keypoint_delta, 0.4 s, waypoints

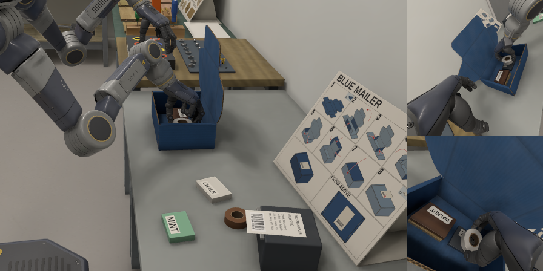R -20 596 1255, 0 100 0, 98 0 18, 47, tips 15 12 124, 24 74 125, 6 75 126, -10 43 56, -22 42 51. L -125 457 1505, 7 100 -4, -91 8 41, 82, tips 15 2 124, 23 -95 126, 6 -95 125, -10 -40 66, -21 -39 59. Base. Camera 649, 3 45 89, 100 -7 0

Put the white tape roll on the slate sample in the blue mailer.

R500516500515500502486499497t499508499i500496499m501496499r500500500l500500500 L500500500496501503504500499t500500500i500500500m500500500r500500499l500500499 B500500500
